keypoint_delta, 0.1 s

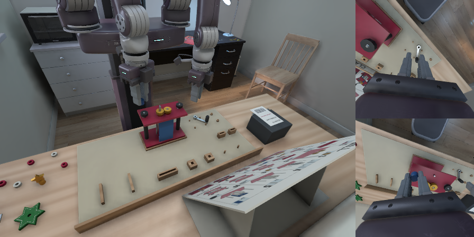R -106 309 453, -1 100 -1, 59 1 81, 21. L 93 360 558, -1 100 1, 51 0 86, 20. Base. Camera 497, 3 65 76, 100 -5 0

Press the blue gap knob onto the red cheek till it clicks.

R542493520511500521491499483 L507536516501500498505500496 B500500500
